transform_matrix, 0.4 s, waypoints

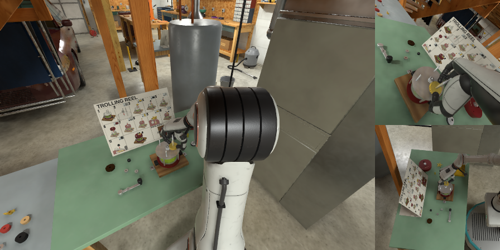R 535 -159 103, 3 1 -100, 92 39 3, 21, tips 24 38 155, 24 95 157, 9 64 89, -15 60 80, -31 59 73. Base. Camera 12 108 722, 64 -43 -63, -56 -83 0
matrix: -0.391 0.920 0.025 0.535 0.920 0.391 0.013 -0.159 0.002 0.029 -1.000 0.103; gripper: 0.021; thumb: 0.024 0.038 0.155; index: 0.024 0.095 0.157; middle: 0.009 0.064 0.089; ring: -0.015 0.060 0.080; little: -0.031 0.059 0.073
base: 0.000 0.000 0.000

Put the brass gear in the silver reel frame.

matrix: -0.390 0.920 0.025 0.535 0.921 0.390 0.014 -0.159 0.003 0.028 -1.000 0.103; gripper: 0.026; thumb: 0.023 0.034 0.155; index: 0.023 0.100 0.157; middle: 0.009 0.064 0.091; ring: -0.015 0.060 0.081; little: -0.031 0.058 0.074
